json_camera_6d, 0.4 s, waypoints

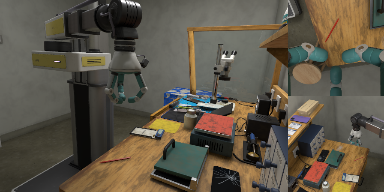R -58 20 535, -3 97 23, 35 23 -91, 23, tips 0 -22 132, 16 9 132, -16 9 132. Camera 341, 4 -97 -24
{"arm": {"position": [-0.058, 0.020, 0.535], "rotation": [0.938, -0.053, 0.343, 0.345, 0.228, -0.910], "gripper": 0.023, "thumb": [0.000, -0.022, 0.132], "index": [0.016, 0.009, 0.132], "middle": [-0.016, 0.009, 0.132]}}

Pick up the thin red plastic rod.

{"arm": {"position": [-0.061, 0.119, 0.559], "rotation": [0.938, -0.053, 0.343, 0.345, 0.228, -0.910], "gripper": 0.023, "thumb": [0.000, -0.019, 0.133], "index": [0.017, 0.009, 0.133], "middle": [-0.017, 0.009, 0.133]}}
